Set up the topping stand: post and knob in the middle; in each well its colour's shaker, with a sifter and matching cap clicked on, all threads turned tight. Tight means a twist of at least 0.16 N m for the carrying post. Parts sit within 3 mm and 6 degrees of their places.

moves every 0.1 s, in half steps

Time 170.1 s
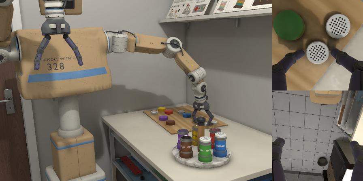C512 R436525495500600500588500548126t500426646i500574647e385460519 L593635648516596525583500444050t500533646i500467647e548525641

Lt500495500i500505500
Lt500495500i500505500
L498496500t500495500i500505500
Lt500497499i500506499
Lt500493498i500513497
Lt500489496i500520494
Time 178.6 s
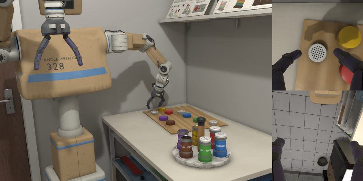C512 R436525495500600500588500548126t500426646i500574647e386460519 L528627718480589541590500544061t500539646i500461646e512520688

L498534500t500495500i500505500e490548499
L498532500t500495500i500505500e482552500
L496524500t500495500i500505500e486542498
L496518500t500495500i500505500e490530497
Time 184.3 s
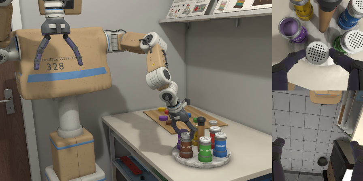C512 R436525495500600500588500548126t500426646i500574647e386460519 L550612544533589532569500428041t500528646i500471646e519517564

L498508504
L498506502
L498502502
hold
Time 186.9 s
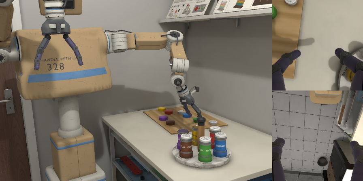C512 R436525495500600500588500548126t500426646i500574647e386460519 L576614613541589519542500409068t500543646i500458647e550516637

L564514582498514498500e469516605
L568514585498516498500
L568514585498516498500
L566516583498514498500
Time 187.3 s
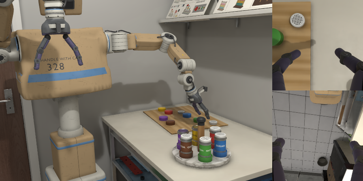C512 R436525495500600500588500548126t500426646i500574647e386460519 L591618632543589515532500405068t500543646i500458647e543518657

L566518585498514498500e487498527
L565518580498516498500e499496506
L565520578498516498500e507498491
L551522561498512498500
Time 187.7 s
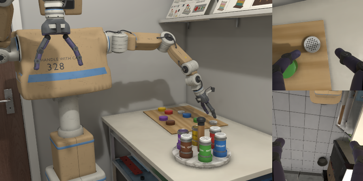C512 R436525495500600500588500548126t500426646i500574647e386460519 L604623648545589511523500403068t500543646i500458647e541518660

L533524540498508500500
L516514518498506500500
hold
hold
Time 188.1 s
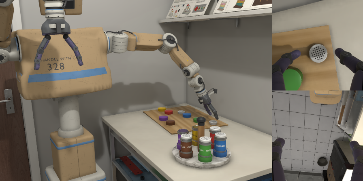C512 R436525495500600500588500548126t500426646i500574647e386460519 L609626653545589509519500402068t500543646i500458647e543519657

hold
hold
L498498500
L498498500
hold
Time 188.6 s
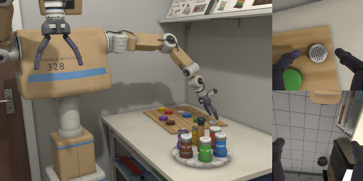C512 R436525495500600500588500548126t500426646i500574647e386460519 L609627653545589509519500402068t500543646i500458647e543520656

hold
L496510500t500495500i500505500
L496526500
L496532500t500495500i500505500
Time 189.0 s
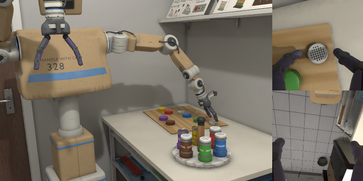C512 R436525495500600500588500548126t500426646i500574647e386460519 L609631653545589508519500402061t500539646i500462647e544521653

L498530498t500495500i500505500e505532474
L496522500t500495500i500505500
L494516503t500495500i500505500
Lt500495500i500505500
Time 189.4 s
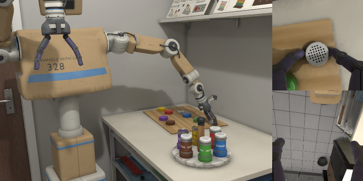C512 R436525495500600500588500548126t500426646i500574647e386460519 L609636653545589509519500402050t500533646i500467646e545526650

L498498500t500495500i500505500
Lt500495500i500505500
Lt500495500i500505500
Lt500498499i500503499
L496498500t500494498i500510498
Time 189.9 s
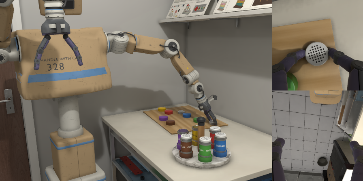C512 R436525495500600500588500548126t500426646i500574647e386460519 L609636653545589509519500402044t500529646i500469647e545527649

L496496500t500490497i500517496
L494480497t500488497i500520495
L493460489500504500500
L478450465500512500500t500487497
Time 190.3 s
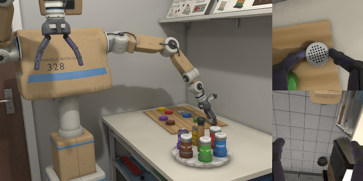C512 R436525495500600500588500548126t500426646i500574647e386460519 L609632652545589508518500402041t500528646i500471646e545523652

L463448439500518500500
L459452426500522500500
L457458422500524500500
L456464418500524500500
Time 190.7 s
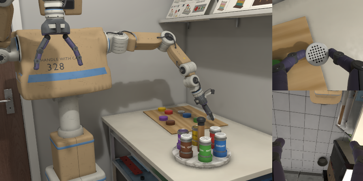C512 R436525495500600500588500548126t500426646i500574647e386460519 L600623636546589501502500400041t500528646i500471646e541516660

L456466418500522500500
L454466416500522500500
L454466418500522502500
L454468418498522502500
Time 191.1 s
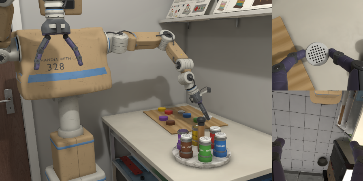C512 R436525495500600500588500548126t500426646i500574647e386460519 L591616618546589494485500401041t500528646i500471646e541515660

L456468418498524500500
L456468418500524500500
L456468418500522502500
L454468416500522502500
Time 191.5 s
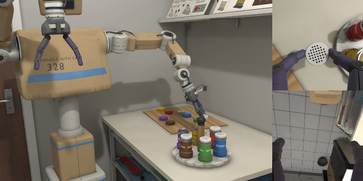C512 R436525495500600500588500548126t500426646i500574647e386460519 L581609599544589485468500405041t500528646i500471646e543516656

L456472418500522500500
L454480418500522500500
L455490420500522500500
L465510439500516500500
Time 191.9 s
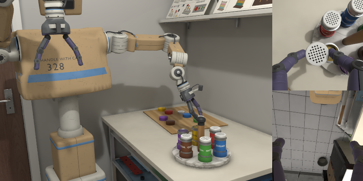C512 R436525495500600500588500548126t500426646i500574647e386460519 L572605581541589478453500412041t500528646i500471646e547519646

L478524463500510500500
L488518484500506500500
hold
hold
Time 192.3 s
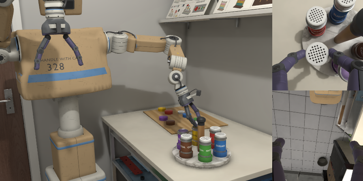C512 R436525495500600500588500548126t500426646i500574647e386460519 L569610576539589476448500414041t500528646i500471646e548522642

hold
L498496500
hold
L498498500
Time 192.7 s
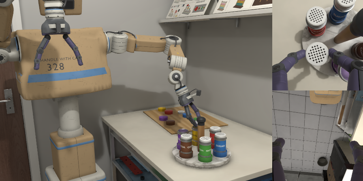C512 R436525495500600500588500548126t500426646i500574647e386460519 L569610576539589476448500414041t500528646i500471646e548522642

L498502502
L498506502
L498508502
L498508500
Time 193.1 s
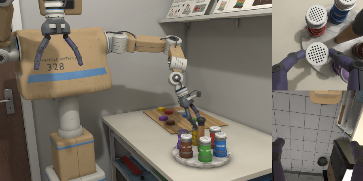C512 R436525495500600500588500548126t500426646i500574647e386460519 L569611576539589476448500414041t500528646i500471646e548522641

L498508500
L496506502
L496506502
hold
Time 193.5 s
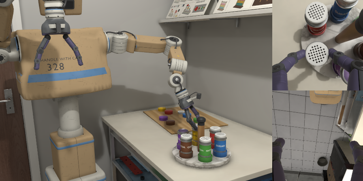C512 R436525495500600500588500548126t500426646i500574647e386460519 L569613576539589476448500414041t500528646i500471646e548523641

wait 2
L498498502t500493498i500511497
L498496502t500499500i500502500
L496494502t500502500i500498500
L496490500t500504500i500496500
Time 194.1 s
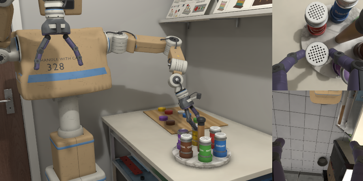C512 R436525495500600500588500548126t500426646i500574647e386460519 L569613576539589476448500414044t500529646i500469646e548523641

L498474500t500509500i500492500
L497460506t500513500i500488500
L496466534500498500500t500510500i500491500
L498478566500494500500i500495500
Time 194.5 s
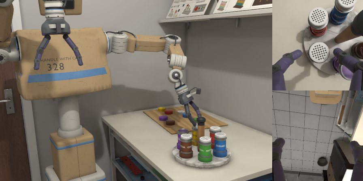C512 R436525495500600500588500548126t500426646i500574647e386460519 L569608579540589476449500414066t500541646i500459647e547520645

L499490589502482502500i500499500
L498498598502472504500
L498504602502466504500
L498504602502464504500e474482551
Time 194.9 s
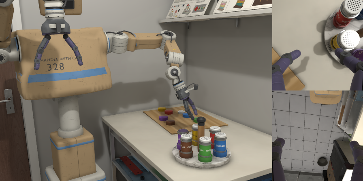C512 R436525495500600500588500548126t500426646i500574647e386460519 L570607600541590484465499406068t500542646i500458646e542515658

L500506603502464504500e472486551
L500506601502466504500
L499506605502464504500
L498506602502466504500
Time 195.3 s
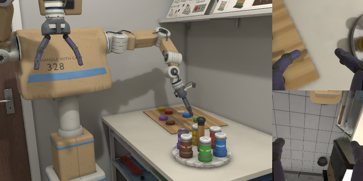C512 R436525495500600500588500548126t500426646i500574647e386460519 L570609622541591496492499400068t500542646i500458646e535511669

L500506601502466504500
L499506605502464504500e466482534
L500506603500466504500e468486530
L500506601500466502500e471490527
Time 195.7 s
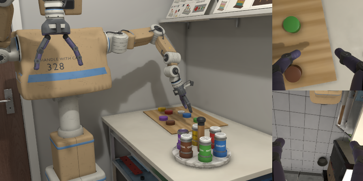C512 R436525495500600500588500548126t500426646i500574647e386460519 L571611645537592506518500402068t500542646i500458646e528506677

L500504603500466502500e473492523
L500504603500466504500e475492519
L499506605500466504500e480498516
L500506601498466504500
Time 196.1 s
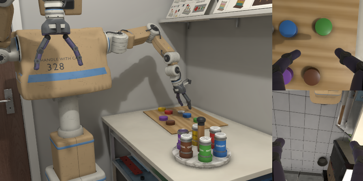C512 R436525495500600500588500548126t500426646i500574647e386460519 L571613668532593515543500410068t500542646i500458646e522505681

L500506603498464504500
L499506605500464502500
L499508605500464502500e498514504
L500512601498466502500e502524502
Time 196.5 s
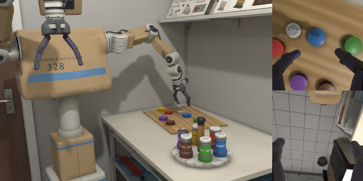C512 R436525495500600500588500548126t500426646i500574647e386460519 L571616691525595521565500424068t500542646i500458646e520506683

L500520599498466502500e510536497
L501530593498468502500e519546490
L500538568498474502500e524554485
L499536540500482502500e518550482
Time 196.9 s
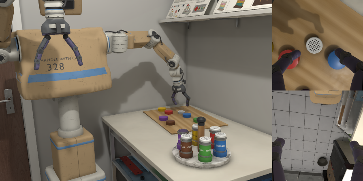C512 R436525495500600500588500548126t500426646i500574647e386460519 L572623710518596523581499441068t500542646i500458646e522515682

L498520518
hold
hold
hold
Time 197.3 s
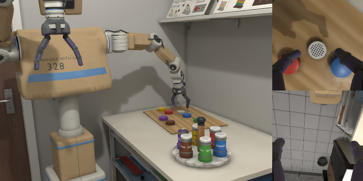C512 R436525495500600500588500548126t500426646i500574647e386460519 L572626712516596524583500444068t500542646i500458646e524518681

L500512502500500498500t500495500i500505500e487536506
L500528502e475564509
L494534499t500495500i500505500e482564502
L494530499t500495500i500505500e493554493
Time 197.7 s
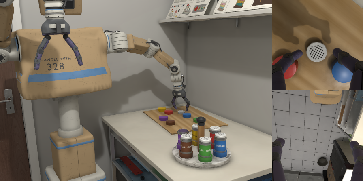C512 R436525495500600500588500548126t500426646i500574647e386460519 L572631712517596524583499445059t500538646i500462647e520528682

L496524500t500495500i500505500e493548491
L496516500t500495500i500505500e497534492
L496506500t500495500i500505500e501518494
Lt500495500i500505500
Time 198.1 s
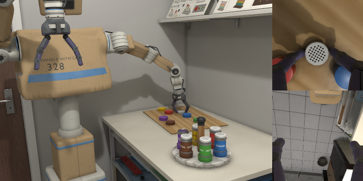C512 R436525495500600500588500548126t500426646i500574647e386460519 L572636712517595525583500444048t500532646i500467646e519535681

Lt500495500i500505500
Lt500495500i500505500
Lt500498499i500504499
Lt500494498i500511497
L498494500t500489497i500518495
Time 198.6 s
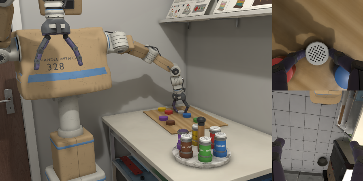C512 R436525495500600500588500548126t500426646i500574647e386460519 L572636712517595525583500444042t500529646i500470646e519535681

L496478498t500488497i500518495
L495458493500502500500t500487497i500518496e488474517
L490444467500504500500e477462525
L486438434500508500500e475456527
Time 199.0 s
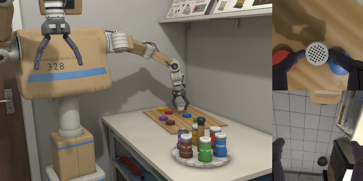C512 R436525495500600500588500548126t500426646i500574647e386460519 L571627707517595525582500443041t500528646i500470646e515529685

L484448413500510500500e482468518
L485462406498508500500
L484472399498508500500
L482480399498510502500
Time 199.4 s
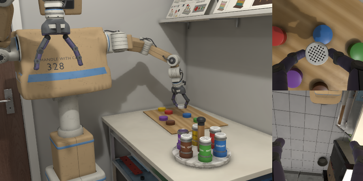C512 R436525495500600500588500548126t500426646i500574647e386460519 L568619686520595523578499437041t500528646i500470646e512523688

L482482397498510502500e524500487
L482482397500508502500e535506478
L485480395500508502500
L484480397500510500500e557482465
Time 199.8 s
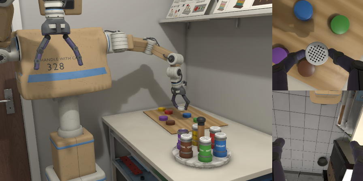C512 R436525495500600500588500548126t500426646i500574647e386460519 L565616663521595522573500432041t500528646i500470646e518523684

L484482397500510500500e573462450
L482482397498510502500e576458437
L480482397498508504500e571474428
L480482399500508502500e563496427
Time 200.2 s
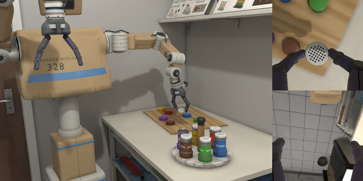C512 R436525495500600500588500548126t500426646i500574647e386460519 L562612641522595520568500427041t500528646i500470646e533516672

L482482397500510500500
L484482399500510500500
L482482401500508502500
L482480399500508502500
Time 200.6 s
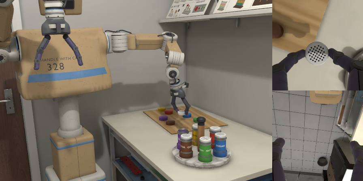C512 R436525495500600500588500548126t500426646i500574647e386460519 L559609619523595518563500422041t500528646i500470646e545517653

L482480397500510500500
L482482397500510500500e530484389
Re504500498 L482482397500510500500e520468386
Re506502503 L484480399500508500500e508460386
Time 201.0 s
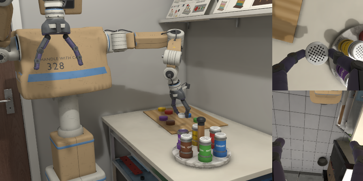C512 R436525495500600500588500548126t500426646i500574647e385459518 L555606595525595517556500417041t500527646i500470646e551514629

L484482401500508500500e497466391
L484484401500510500500e490478400
L484494401500510500500e482490401
L483506405498508500500
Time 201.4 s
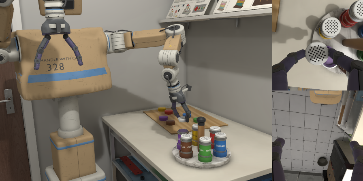C512 R436525495500600500588500548126t500426646i500574647e386460519 L552604574526595516551500414041t500528646i500470646e548508606

L486522430498508500500
L489530456
L494520481
hold
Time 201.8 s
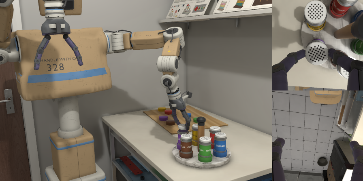C512 R436525495500600500588500548126t500426646i500574647e386460520 L551609565526595515549500413041t500527646i500470646e545511596

hold
L496496502
L496498502
L496502502
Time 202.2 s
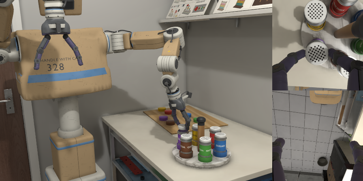C512 R436525495500600500588500548126t500426646i500574647e386460520 L551610565526595514548500413041t500527646i500470646e545511596

L498506502
L498506502
L498506502
L498508502
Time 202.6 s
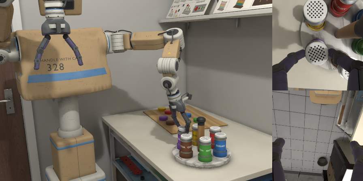C512 R436525495500600500588500548126t500426646i500574647e386460520 L551612565526595514548500413041t500527646i500470646e545513595

L496508502
L496508502
hold
L498500502
hold
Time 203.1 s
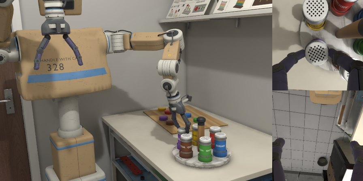C512 R436525495500600500588500548126t500426646i500574647e386460520 L551614565526595514548500413041t500527646i500470646e545514595

hold
L498498502t500490497i500516496
L498496502t500496499i500507499
L498494502t500501500i500499500
L496490502t500503500i500497500
L496474500t500504500i500495500
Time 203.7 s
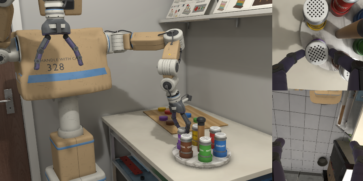C512 R436525495500600500588500548126t500426646i500574647e386460520 L551612565526595514548500413046t500530646i500468647e545514595

L497460506t500516500i500486500
L504464537t500517500i500486500
L512478570t500513500
L517490595
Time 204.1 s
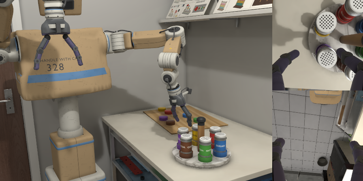C512 R436525495500600500588500548126t500426646i500574647e386460520 L553606575526595514548499412075t500546646i500455647e548510604

L519500605502502500500
L519504607
L519506607
L519506609500500500500
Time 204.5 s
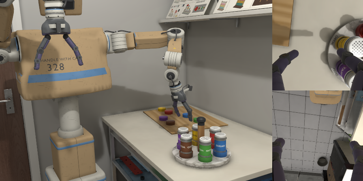C512 R436525495500600500588500548126t500426646i500574647e386460520 L558608599526596514548500412077t500547646i500454647e551512628

L519506607500502500500
L517508605
L517508607
L519506609e448514609
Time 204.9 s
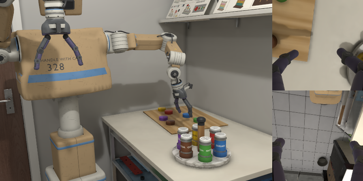C512 R436525495500600500588500548126t500426646i500574647e386460519 L563610622526596513547500412077t500547646i500454647e544518655

L521506609e442502598
L521504609500502498500
L519506609
L519506607
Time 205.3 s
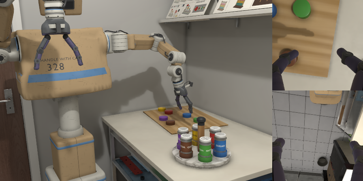C512 R436525495500600500588500548126t500426646i500574647e386460519 L568612646526596513546500411077t500547646i500453647e530518675

L519506607e439500553
L519506605500502498500e447500542
L517508605e456500529
L517508605e467498520
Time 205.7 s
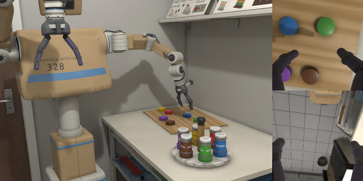C512 R436525495500600500588500548126t500426646i500574647e386460519 L572614666526596513546500411077t500547646i500453647e518518685

L519512607500502500500e476500515
L519520605e487512506
L517530595500502498500e498528500
L512538570e503532494
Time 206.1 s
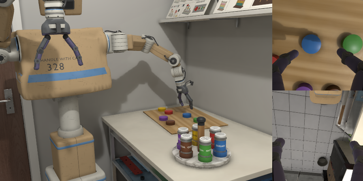C512 R436525495500600500588500548126t500426646i500574647e386460519 L577621690526596512544500410077t500547646i500453646e514520687

L505538541e513532490
L502524516
hold
L496498500
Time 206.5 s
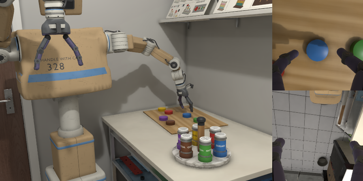C512 R436525495500600500588500548126t500426646i500574647e386460519 L578626694527596513544500410077t500547646i500453647e516524686

hold
L496500500t500495500i500505500
L498512500
L498526500t500495500i500505500
